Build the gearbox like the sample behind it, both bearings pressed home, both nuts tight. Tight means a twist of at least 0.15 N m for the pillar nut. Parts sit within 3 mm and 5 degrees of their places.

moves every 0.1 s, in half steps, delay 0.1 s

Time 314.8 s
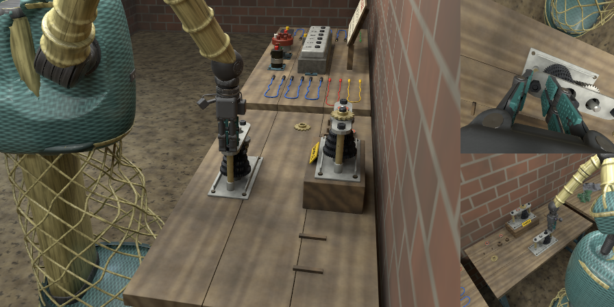C526 R496649583500600500508500600028e439499533

R500500500501408498500
R500500500501408498500e489544446
R499500502500414500500
R499500502500434500500e496530468
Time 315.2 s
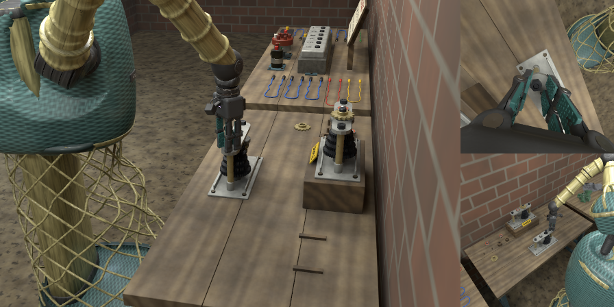C526 R496649583500600500441500581028e437509520

R502498501500458500500
R500498500500480500500
hold
hold
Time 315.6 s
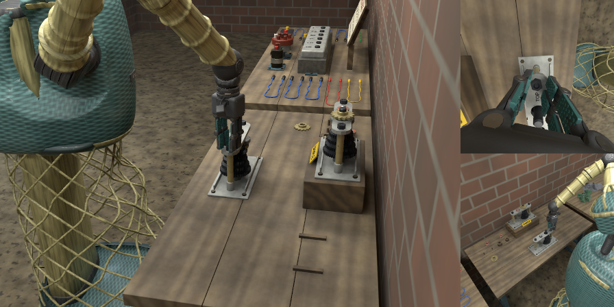C526 R496649583500600500416500555028e436513515

R500500503500500500472
hold
R500500500
hold
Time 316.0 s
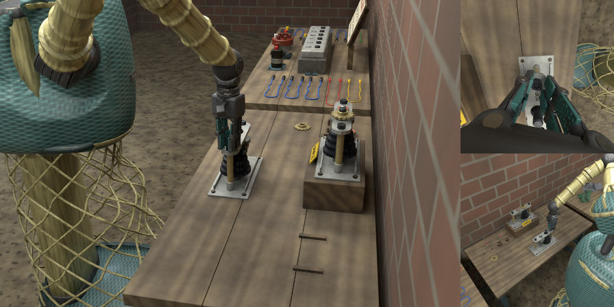C526 R496649583500600500416500554022e436513515

R498498506500504500500
R498498506500512500500
R498498506500524500500
R498498506500538500500e502488511
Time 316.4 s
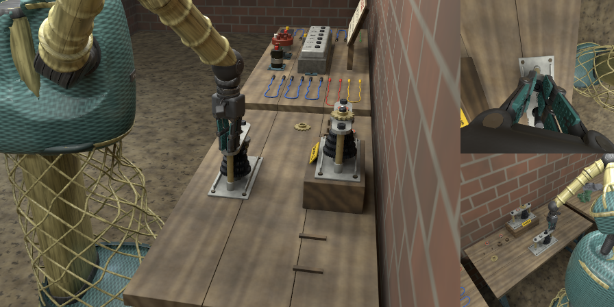C526 R496649583500600499418500558015e436512516

R498498506500546500500
R498498506502550501500
R498498506500552500500
R498500506500552500500e506478526
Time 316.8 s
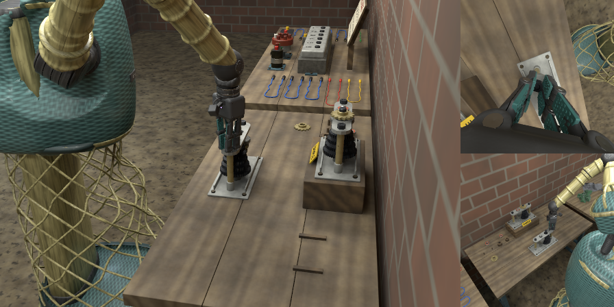C526 R496649583500600500437500578015e437509520

R498500506502552501500
R498500506502552501500
R498500506500550500500
R497500508500538500500e505484523
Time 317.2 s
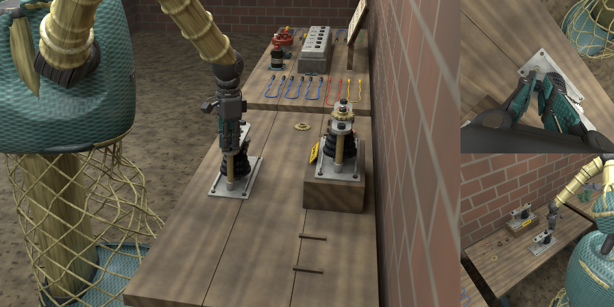C526 R496649583500600500475500597015e438504526

R500498503500484500500
hold
hold
hold
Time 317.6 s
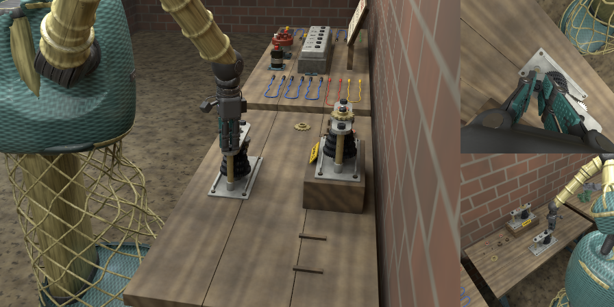C526 R496649583500600499477501597015e438503527

hold
R500500503500500500500
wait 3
R499500502500500500513
hold
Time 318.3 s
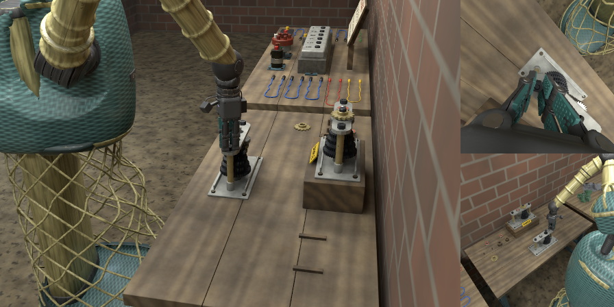C526 R496649583500600499477501597015e438503527

hold
hold
R500494500
R502484501502500501500
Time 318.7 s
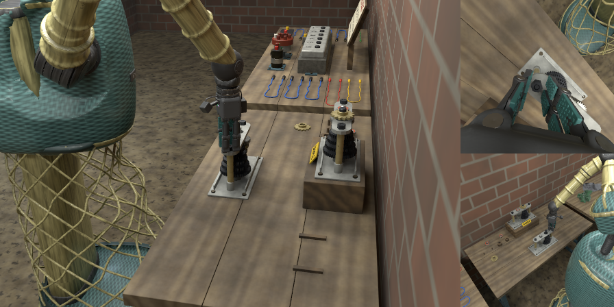C526 R496649583500600499477501597028e438503527

R504470505503498500500
R515454513503494500500
R534446529500486500528e494498498
R557458548500480500500e530506516
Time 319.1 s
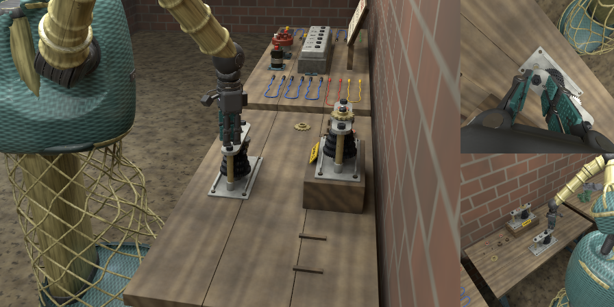C526 R498643584500600501475499597028e434502525

R576478562500476500500e561512531
R585494567500474500500e579520541
R584506569500474500500e582526546
R584512569501474498500e582532546
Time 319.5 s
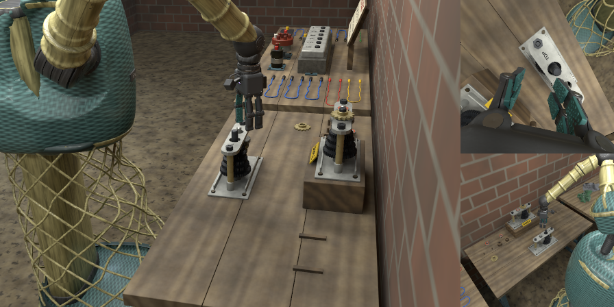C526 R513637596500600500458500591056e445504531

R584516569501474498500
R585518567501474498500
R585520567501474498500
R586520566501474498500e572548546
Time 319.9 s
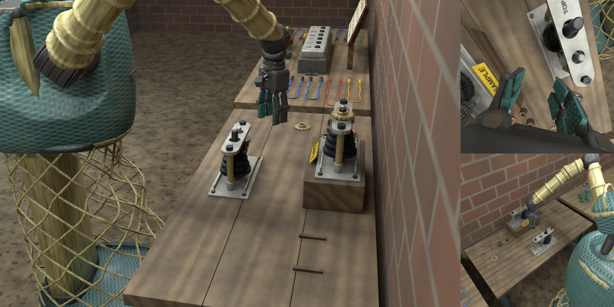C526 R532640611499600500441500581056e463511542

R585520563501474498500e571554545
R586522561501474498500e566554549
R589524561501474498500e563554552
R592526558501474498500e562558554
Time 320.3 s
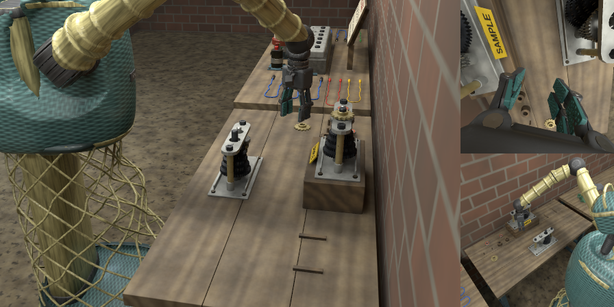C526 R551644626499600500426499567056e479523553

R592526553501474498500e558562553
R594530547501474498500e555568554
R596534541500474497500e552572554
R596542534500474497500
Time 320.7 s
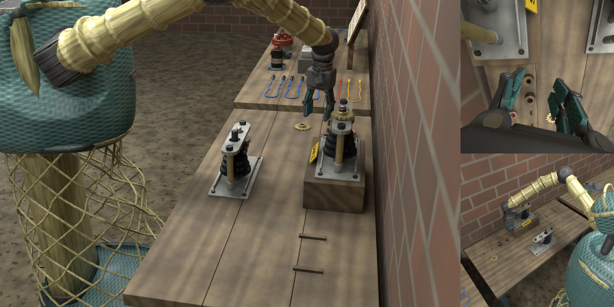C526 R568649636498600500415498553056e493537566

R592552526500476497500
R582568519502478497500
R566580515502480497500
R541586507500484497500e525580530
